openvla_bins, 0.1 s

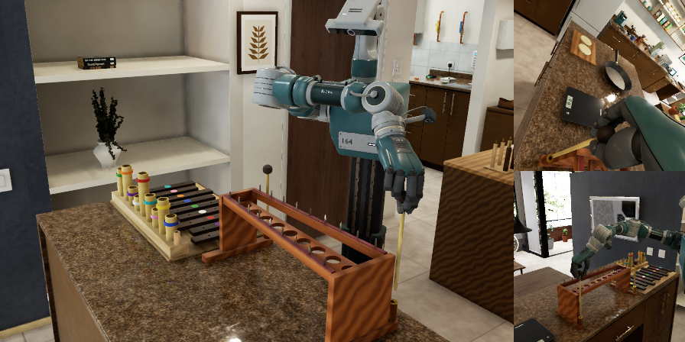R 293 70 994, -5 96 26, 22 26 -94, 1, tips 15 41 123, 24 57 125, 6 56 124, -10 42 59, -22 41 53. Base. Camera 663, 1 -95 -32

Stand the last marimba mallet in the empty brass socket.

128 129 128 128 128 128 0 128 128 128 128 128 128 128 128 128 128 128 128 128 128 128 128 128 128
